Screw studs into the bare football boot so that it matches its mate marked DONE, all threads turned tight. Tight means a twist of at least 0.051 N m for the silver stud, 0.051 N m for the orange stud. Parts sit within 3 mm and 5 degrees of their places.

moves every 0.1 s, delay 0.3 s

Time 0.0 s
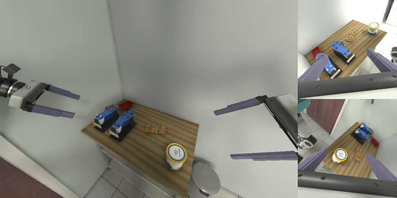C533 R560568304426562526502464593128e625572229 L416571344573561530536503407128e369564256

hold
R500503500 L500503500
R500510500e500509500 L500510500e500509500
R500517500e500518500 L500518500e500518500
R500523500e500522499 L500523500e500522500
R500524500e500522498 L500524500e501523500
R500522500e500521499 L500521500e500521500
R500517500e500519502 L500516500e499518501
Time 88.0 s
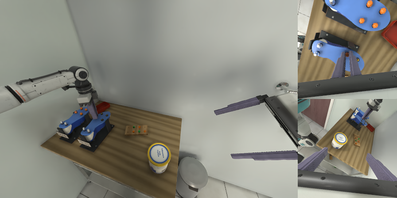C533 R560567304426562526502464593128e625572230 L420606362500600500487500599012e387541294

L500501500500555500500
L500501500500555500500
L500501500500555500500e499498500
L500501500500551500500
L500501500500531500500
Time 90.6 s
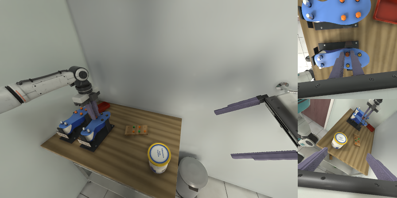C533 R560567304426562526502464593128e625572230 L420606361500600500513500599020e387540294

L500500500500443500500
L500500500500443500500
L500500500500442500500
L500500500500442500500e500498501
L500500500500442500500
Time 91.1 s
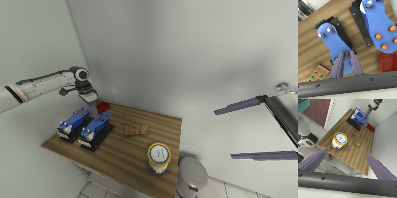C533 R560568304426562526502464593128e625572229 L420606362500600500417500556020e387541294

L500500500500442499500
L500500500500443499500
L500500500500443500500e500498501
L500500500500442500500
L500500500500442500500
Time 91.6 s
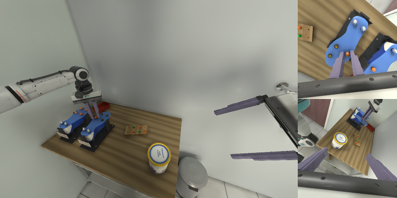C533 R560568304426562526502464593128e625572229 L420606362500600500414500450020e387541294

L500500500500443500500
L500500500500443500500e499499500
L500500500500455500500
L500500500500479500500
hold
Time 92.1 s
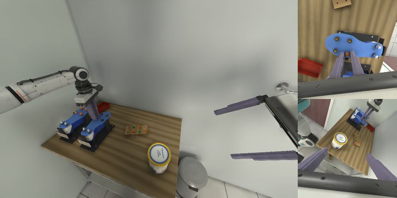C533 R560568304426562526502464593128e625572229 L420606362500600500506500400020e387541294

hold
L500500500500500500489
hold
hold
hold
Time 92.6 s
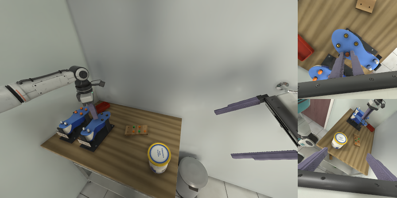C533 R560567304426562526502464593128e625572230 L420606362500600500545500411020e387540294

L500500500500503500500
L500500500500520500497
L500500500500538500497
L500500500500549500497e499498500
L500500500500555500497
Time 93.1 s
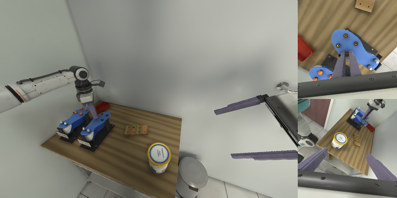C533 R560567304426562526502464593128e625572230 L420606361500600500540500408012e387540294

L500500500500557500505
L500500500500557500500
L500500500500558500500e499498500
L500500500500558500500
L500500500500557500500
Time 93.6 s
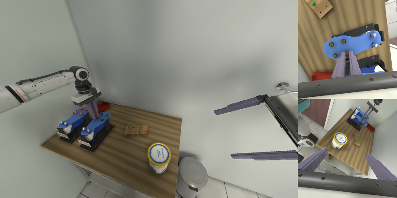C533 R560567304426562526502464593128e625572230 L420606361500600500445500416012e387541294

L500500500500557500500
L500500500500558500500e500499501
L500500500500558500500
L500500500500558500500
L500500500500558500500
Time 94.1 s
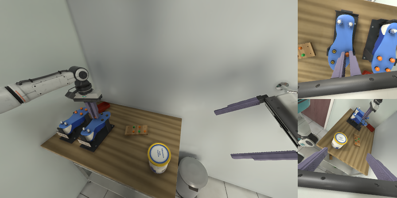C533 R560568304426562526502464593128e625572230 L420606361500600500401500512012e387541294

L500500500500557500500e500498501
L500500500500557500500
L500500500500558500500
L500500500500558501500
L500500500500558501500e500498501
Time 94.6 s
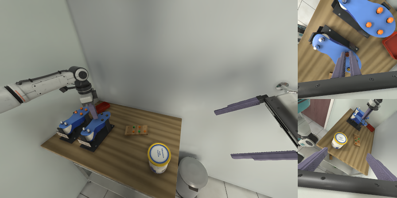C533 R560568304426562526502464593128e625572230 L420606362500600500467500594012e387541294

L500500500500558500500
L500500500500557500500
L500500500500557500500
L500500500500558500500e500498501
L500500500500554500500
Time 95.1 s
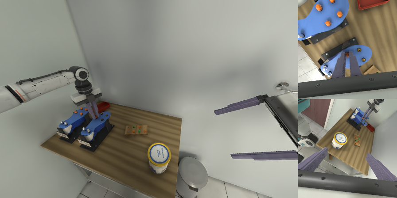C533 R560567304426562526502464593128e625572230 L420606361500600500570500571012e387540294

L500500500500533500500
hold
hold
L500500500500500500500
hold
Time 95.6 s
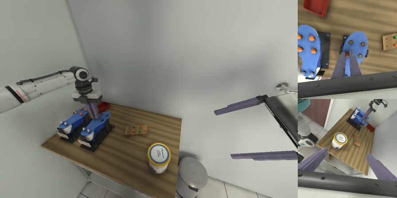C533 R560568304426562526502464593128e625572229 L420606361500600500600500495012e387541294

L500500500500500500510
L500500500500500500508
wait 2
L500500500500497500500
L500500500500481500500
L500500500500462500500
L500500500500451500500e499498500
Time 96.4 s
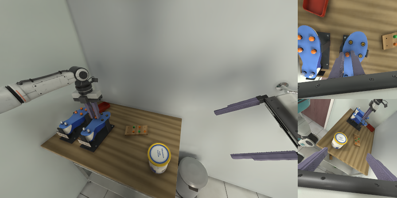C533 R560568304426562526502464593128e625572229 L420606361500600500600500495020e387541294

L500500500500445500500
L500500500500443500500
L500500500500442500500
Re501500500 L500500500500442500500e500498500
L500500500500443500500
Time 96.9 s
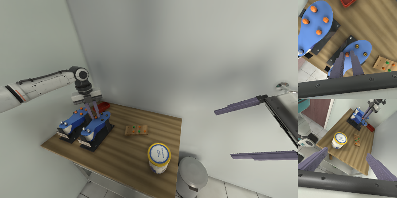C533 R560568304426562526502464593128e625572230 L420606362500600500579500562020e387540294

L500499500500443500500
L500500500500442500500
L500500500500442500500e500499501
L500500500500442500500
L500500500500442500500
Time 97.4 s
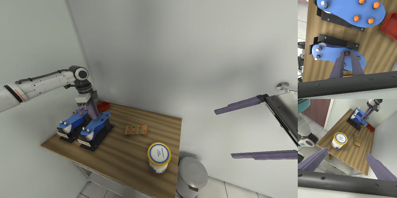C533 R560567304426562526502464593128e625571230 L420605361500600500480500598020e387540294

L500501500499443500500e500499501
L500500500500443500500
L500499500500442500500
L500500500500442500500
L500501500500443500500e499499500
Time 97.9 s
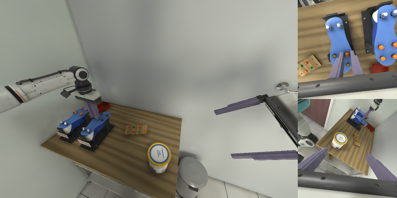C533 R560567304426562526502464593128e625571229 L420606361500600500403500525020e387540294

L500501500500443500500
L500499500500442500500
L500500500500442500500e499499500
L500500500501442500500
L500500500501442500500
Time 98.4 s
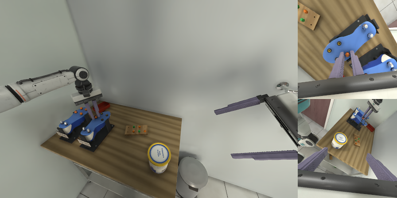C533 R560567304426562526502464593128e625571229 L420606362500600500434500425020e387540294

L500500500500447500500
L500500500500467499500e500498501
hold
L500500500500499500500
hold
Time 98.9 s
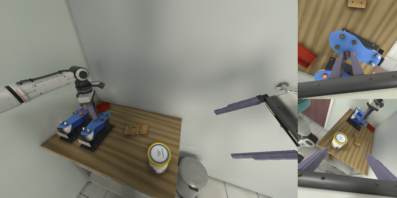C533 R560567304426562526502464593128e625571229 L420606362500600500536500407020e387541294

L500500500500500500489
hold
hold
hold
hold
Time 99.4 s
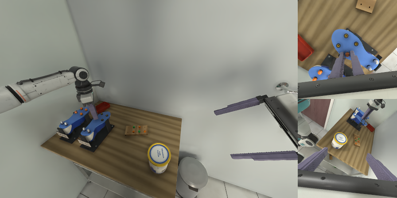C533 R560568304426562526502464593128e625571229 L420606362500600500546500411020e387541294

hold
L500500500500503500497
L500500500500520500497
L500500500500538500497
L500500500500549500497
L500500500500555500505
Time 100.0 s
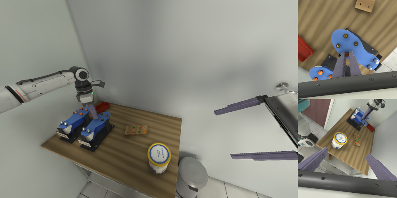C533 R560568304426562526502464593128e625571229 L420606362500600500540500408012e387541294

L500500500500557500500e499498500
L500500500500557500500
L500500500500557500500
L500500500500558500500
L500500500500558500500e500498501
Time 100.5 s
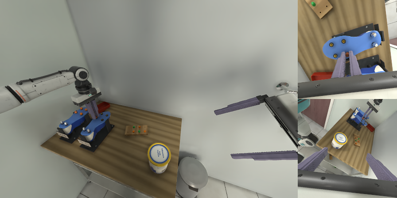C533 R560567304426562526502464593128e625571229 L420606361500600500445500417012e387540294

L500500500500558500500
L500500500500558500500
L500500500500557500500
L500500500500557500500e500498501
L500500500500558500500
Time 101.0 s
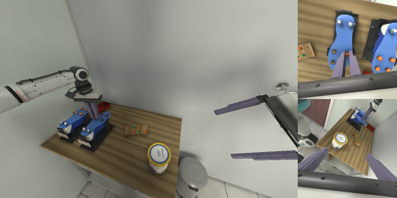C533 R560568304426562526502464593128e625571229 L420606361500600500401500513012e387541294

L500500500500558500500
L500500500500558500500
L500500500500557500500e500498501
L500500500500557500500
L500500500500558500500
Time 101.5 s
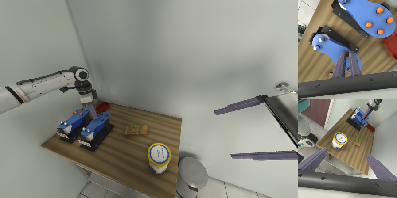C533 R560568304426562526502464593128e625571229 L420606361500600500467500594012e387541294

L500500500500558500500
L500500500500558500500e500498501
L500500500500558500500
L500500500500557500500
L500500500500553500500
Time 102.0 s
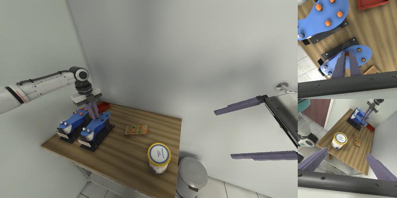C533 R560568304426562526502464593128e625571229 L420606362500600500570500571012e387541294

L500500500500533500500
L500500500500511500500
hold
hold
L500500500500500500510
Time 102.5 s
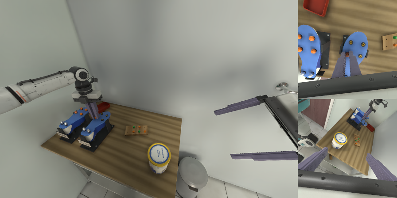C533 R560568304426562526502464593128e625571229 L420606362500600500600500495012e387541294

L500500500500500500508
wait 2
L500500500500490500500
Re501500500 L500500500500471500500e500497500
Re499503502 L500500500500456500500
L500499500500447500500
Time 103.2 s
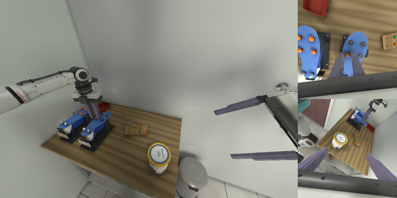C533 R560568304426562526502464593128e625571229 L420606362500600500600500495022e387541294

L500500500500443500500
L499501500500443500500
L500500500500443500500e500499501
L500500500500442500500
L500500500500442500500
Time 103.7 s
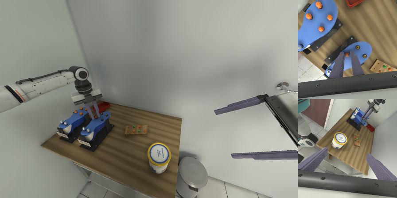C533 R560567304426562526502464593128e625572230 L420606362500600500571500570020e387540294

L500500500499442500500e500499501
L500500500499443500500
L500500500500443500500
L500500500500442500500e499499500
L500500500500442500500
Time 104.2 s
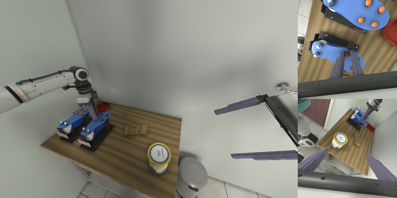C533 R560567304426562526502464593128e625572230 L420606362500600500468500595020e387540294

L500500500500443500500
L500500500500443500500
L500500500500442500500e499498501
L500500499500442500500
L500500500500442500500
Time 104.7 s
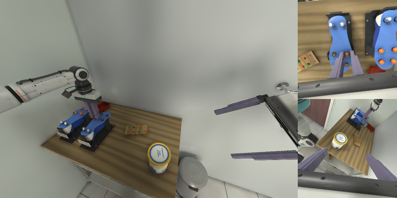C533 R560567304426562526502464593128e625572230 L420606362500600500401500514020e387541294

L500500500500442500500
L500500500500443500500e500498501
L500500500500443500500
L500500500500442500500
L500500500500442500500
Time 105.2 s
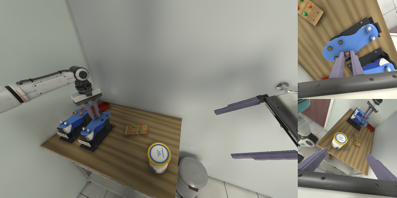C533 R560567304426562526502464593128e625572230 L420606362500600500444500417020e387541294

L501500500501456500500e499499500
L501500500500479500500
L500500500
hold
hold
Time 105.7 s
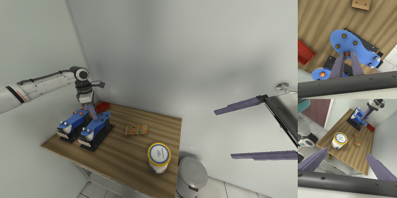C533 R560568304426562526502464593128e625572230 L420606362500600500541500409020e387541294

L500500500501501500489
hold
L500500500500500500500
hold
hold
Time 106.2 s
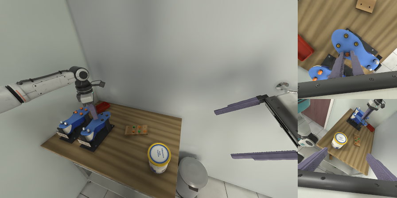C533 R560567304426562526502464593128e625572230 L420606362500600500545500411020e387540294

L500500500500500500497
L500500500500510500497
L500500500500529500497
L500500500500544500505
L499500500499552500500e500498501
L499500500499556500500
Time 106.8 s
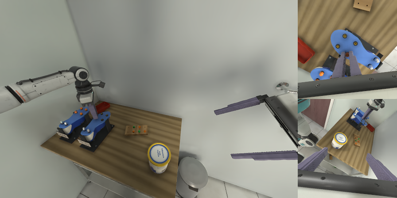C533 R560567304426562526502464593128e625572230 L420606362500600500534500406012e387541294

L500500500500558500500
L500500500500558500500
L500500500500558500500e500498501
L500500500500558500500
L500500500500557500500
